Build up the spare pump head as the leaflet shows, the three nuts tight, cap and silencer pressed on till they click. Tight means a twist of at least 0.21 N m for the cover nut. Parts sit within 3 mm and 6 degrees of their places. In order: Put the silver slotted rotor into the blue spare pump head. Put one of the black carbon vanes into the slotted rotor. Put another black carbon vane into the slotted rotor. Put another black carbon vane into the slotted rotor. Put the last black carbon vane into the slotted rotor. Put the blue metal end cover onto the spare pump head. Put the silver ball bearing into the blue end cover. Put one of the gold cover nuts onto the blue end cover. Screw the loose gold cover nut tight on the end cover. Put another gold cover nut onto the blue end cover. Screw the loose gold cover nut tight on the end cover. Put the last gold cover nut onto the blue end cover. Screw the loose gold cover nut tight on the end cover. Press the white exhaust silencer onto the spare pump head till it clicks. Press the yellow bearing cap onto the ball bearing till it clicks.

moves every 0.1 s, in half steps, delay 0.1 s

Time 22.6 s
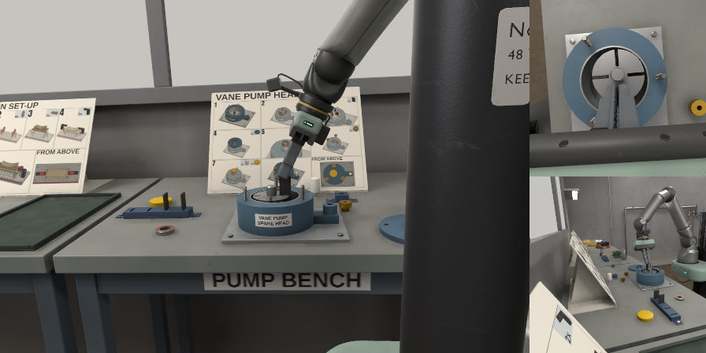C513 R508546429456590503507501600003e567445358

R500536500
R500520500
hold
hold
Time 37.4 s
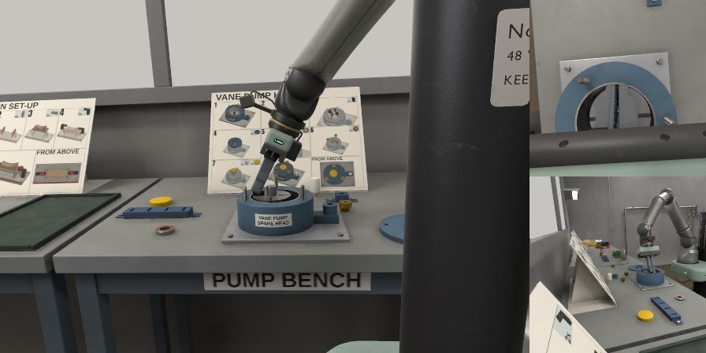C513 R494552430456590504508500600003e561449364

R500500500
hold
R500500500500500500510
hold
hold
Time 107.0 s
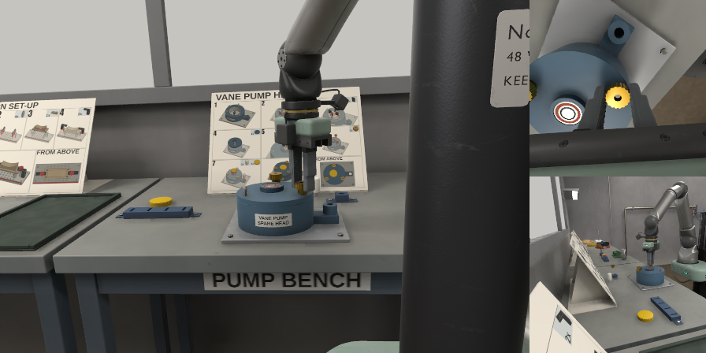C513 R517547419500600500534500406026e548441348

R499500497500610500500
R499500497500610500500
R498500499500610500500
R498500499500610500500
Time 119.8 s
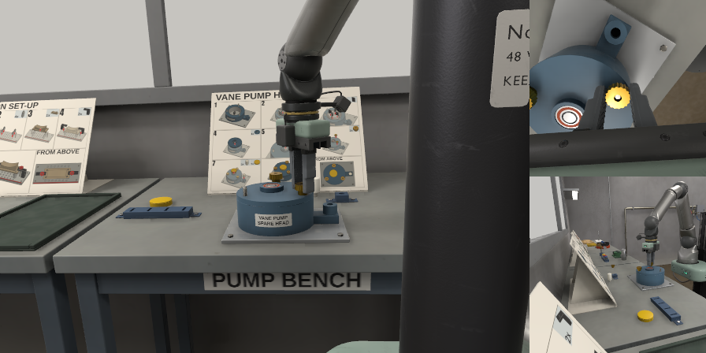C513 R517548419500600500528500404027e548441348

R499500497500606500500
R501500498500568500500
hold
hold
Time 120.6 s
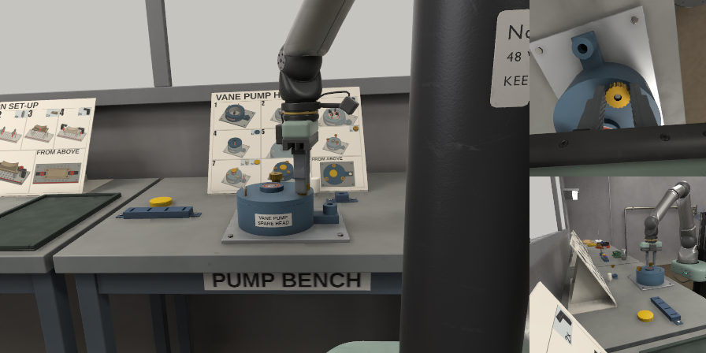C513 R517548419500600500465500406027e544441347

hold
hold
R500498500500500500510
R500498500500500500509
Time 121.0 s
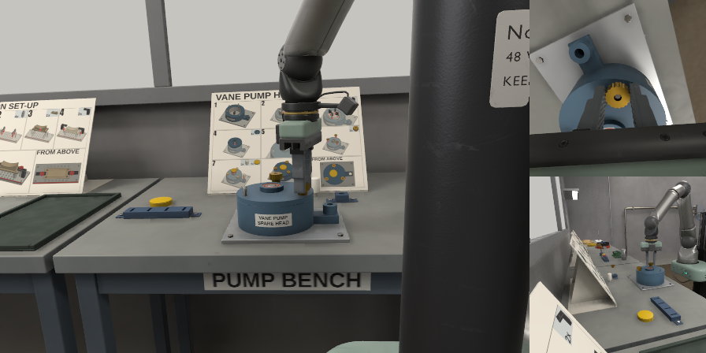C513 R517548419500600500461500408032e544441347

hold
hold
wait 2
R506472502500496500500
R517446505500486500508
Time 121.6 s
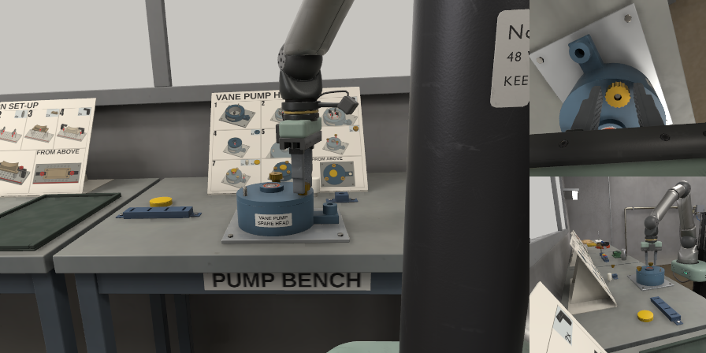C513 R517546419500600500462500407036e545441346

R554450521500460500500
R588472537500432500500
R606496547500418500500
R610516544500414500500
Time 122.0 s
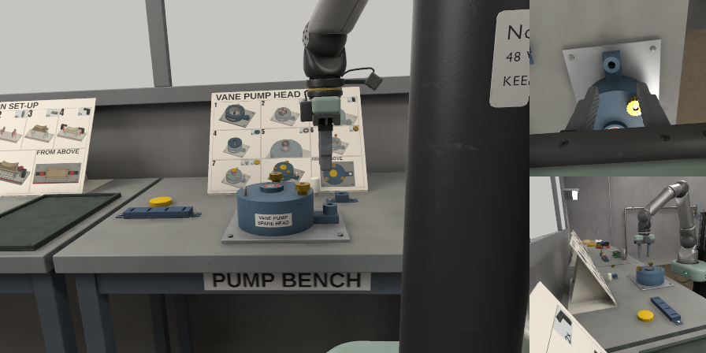C513 R534539426500600500506501400044e552440346

R611526545498414499500
R611528545500414500500
R609528546500414500500
R611526547501414498500
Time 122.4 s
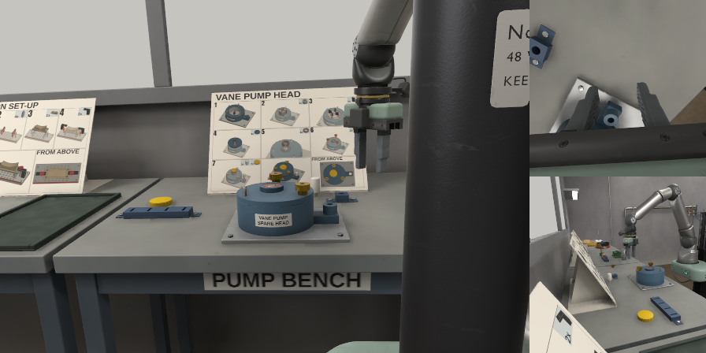C513 R559545436500600500566500425044e562444356

R611526547501414498500
R610526544502414501500
R608528543502416501500
R602530541501420498500
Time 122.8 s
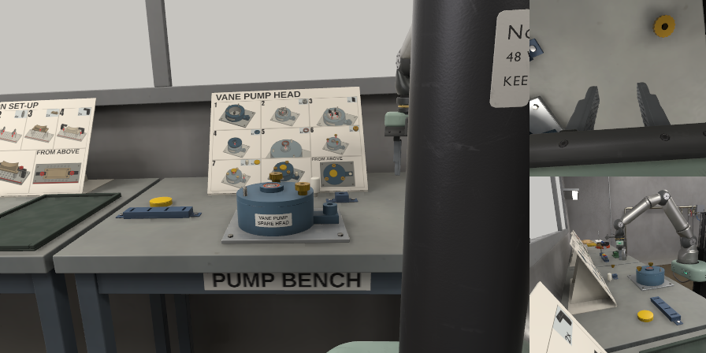C513 R583551445500600500598500480044e575451365

R588534537501430498500
R572538530500444500500
R541538517500466500500
R513534505
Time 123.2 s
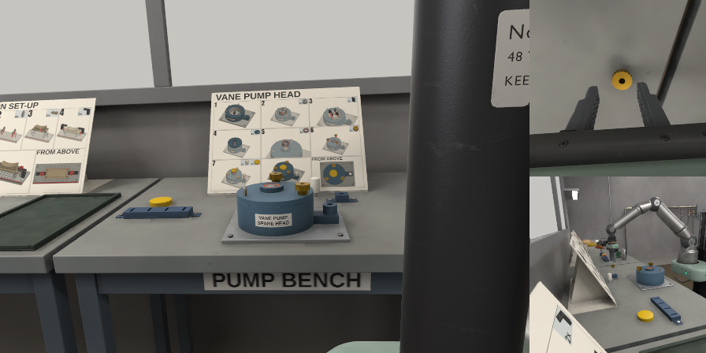C513 R598559452500600499598500522044e585459372

R500520500
hold
R500500500
hold
R500502500
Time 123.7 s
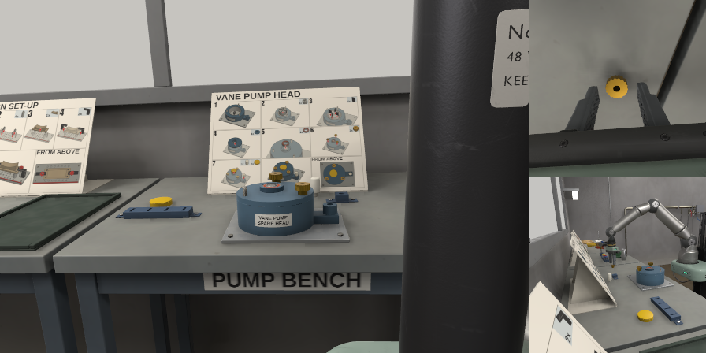C513 R598561452500600500597500522044e585460373

R498512499
R498522499
R498522499
R498516499
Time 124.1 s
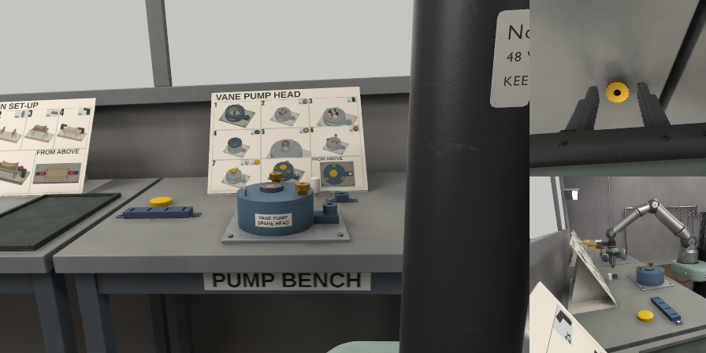C513 R598565452500600500597500522044e586461374

R500510500
hold
hold
R500500500500500500460
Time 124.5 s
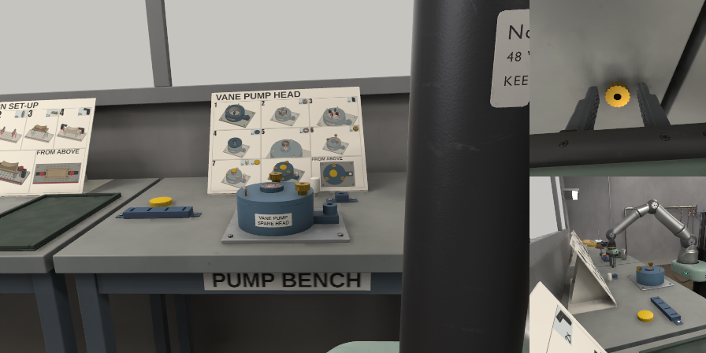C513 R598566452500600500597500522044e586462375

R500500500500500500460
R500500500500500500473
hold
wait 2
R481476494500496500500
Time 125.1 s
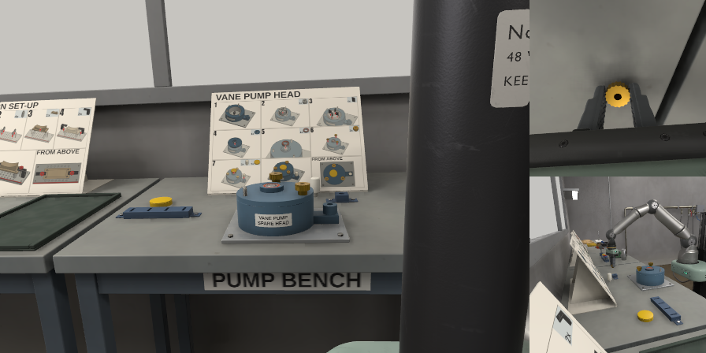C513 R598566452500600500597500522027e586462375

R455454488500492500500
R421450477500486500500
R396460469500482500500
R382466466500480500500
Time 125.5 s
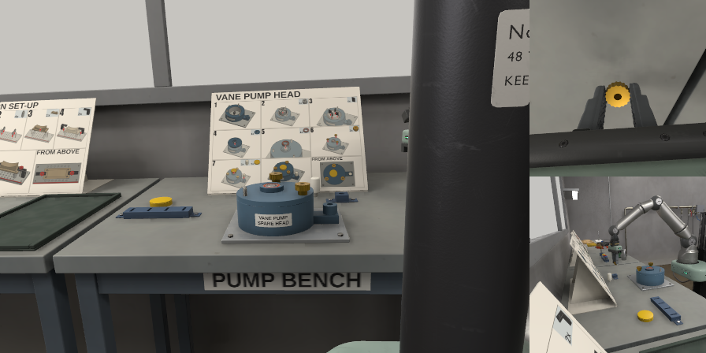C513 R582557447500600500595500532027e578454368

R380470467500480500500
R380472467500480500500e464474472
R380472465500480500500
R380472465497478501500
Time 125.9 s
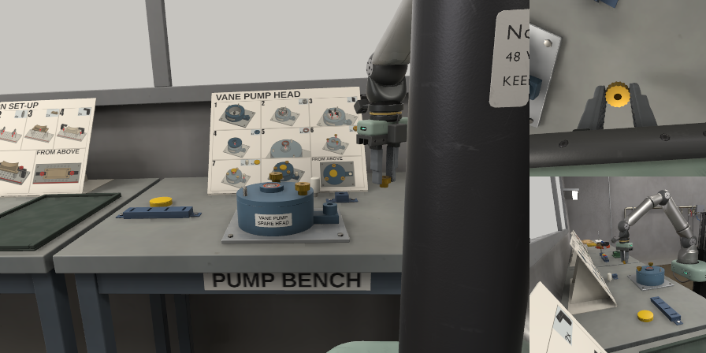C513 R556550439501600501589499546027e569447361

R378472466497478501500
R380472465500480500500
R380472465500480500500
R380472467500478500500
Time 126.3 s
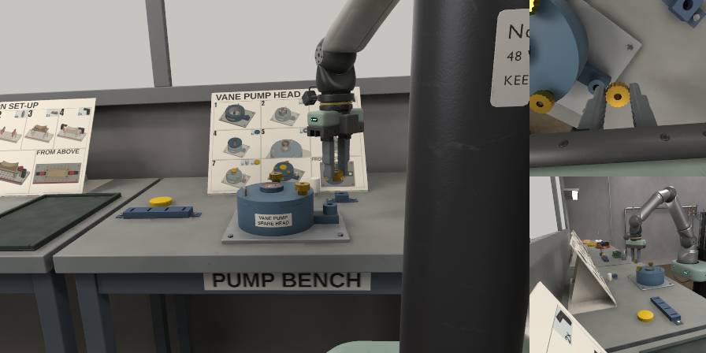C513 R529544432501600500580499560027e560445357

R380472467499478502500
R382472466499480502500
R386476467500480500500
R393488470500482500500
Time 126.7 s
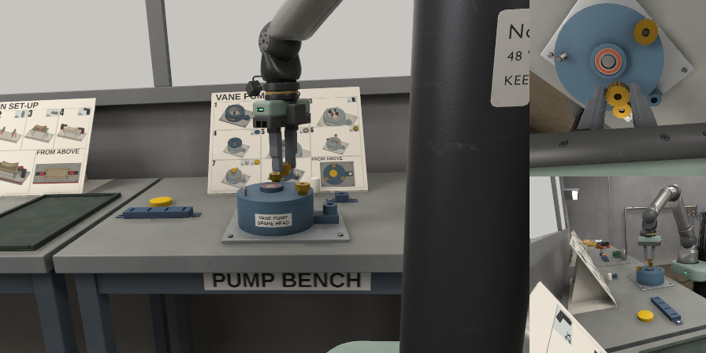C513 R502538424500600500569500572027e552445357

R411500475500484500500
R447516486
R479528493
R496522498499500502500
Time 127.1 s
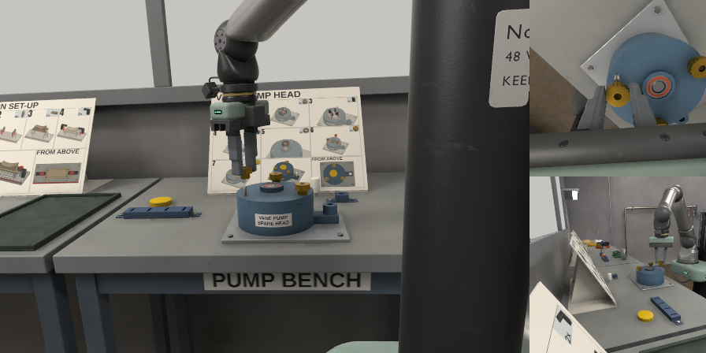C513 R490541421501600500564499577027e546448359

R500506500
hold
hold
R500508500
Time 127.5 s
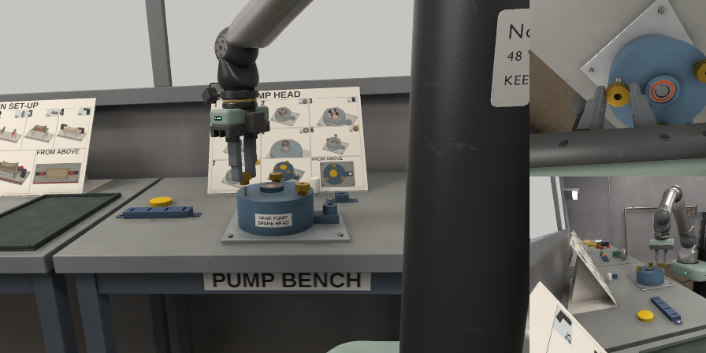C513 R489542421500600500564500577027e546448360

R502516501
R501522503
R500524500
R500516500
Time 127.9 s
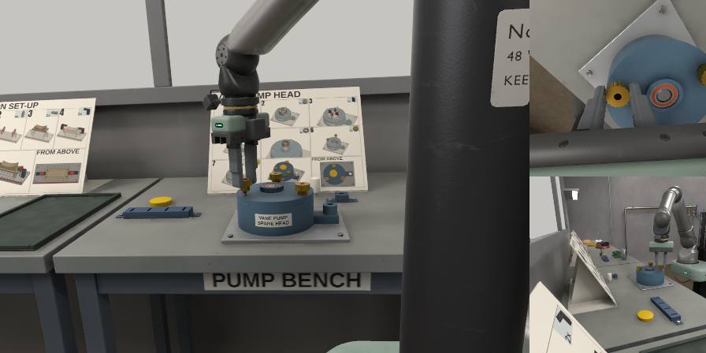C513 R490546421500600500564500577027e546449361

hold
hold
R500504500500546500500
R500504500500592500500
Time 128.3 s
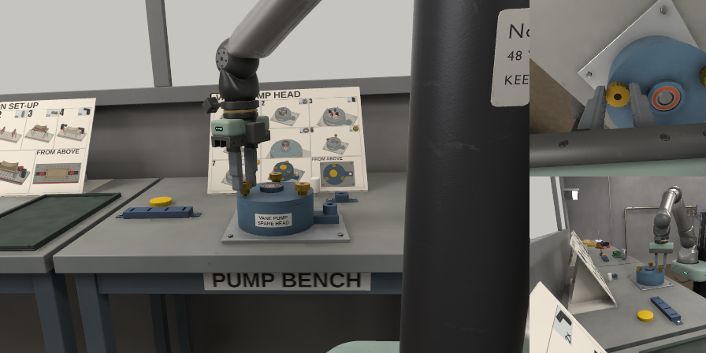C513 R490546421500600500574500567026e545449361

R500504500500606500500
R502504501500608500500
R502504501500610500500
R502504501500610500500
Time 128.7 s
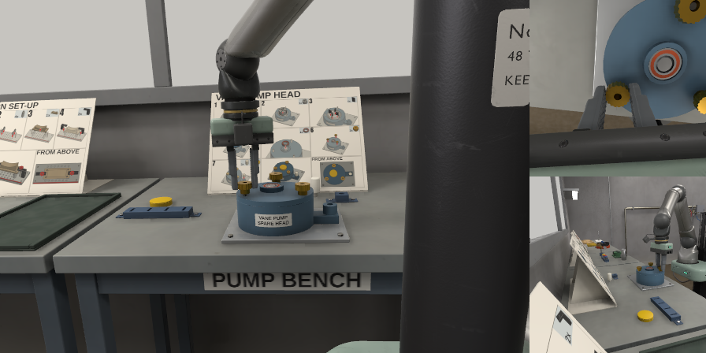C513 R490546421500600500600500492026e540448357

R502504501500610500500
R503504499500610500500
R503504499500610500500
R503504499500610500500
